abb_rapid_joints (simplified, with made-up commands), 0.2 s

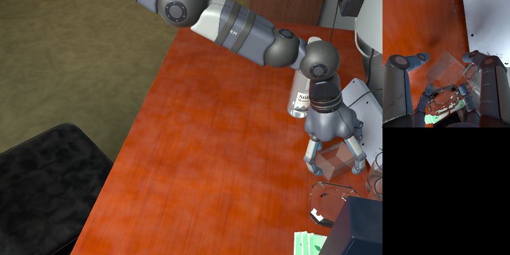R joints 2 51 28 1 -58 45, 635 -22 41, 37 -2 -93, 63 -73 26, 91, tips 0 -54 147, 53 0 147, 0 52 147, -53 0 147. Torso joints 372. Camera 437 -626 659, -15 70 -70, 98 22 1
MoveAbsJ [1.8,51.5,28.2,0.5,-57.8,44.9], v10, fine, tool0;
g_MoveTo 90.6;
Set_thumb [0.0,-54.2,146.5];
Set_index [52.5,0.0,146.6];
Set_middle [0.2,52.4,146.6];
Set_ring [-52.6,0.0,146.5];
Set_torso [371.6];

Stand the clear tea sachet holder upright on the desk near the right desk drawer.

MoveAbsJ [1.8,52.6,24.3,0.4,-55.0,44.9], v80, fine, tool0;
g_MoveTo 84.7;
Set_thumb [0.0,-53.2,146.5];
Set_index [51.5,0.0,146.6];
Set_middle [0.2,51.4,146.6];
Set_ring [-51.6,0.0,146.5];
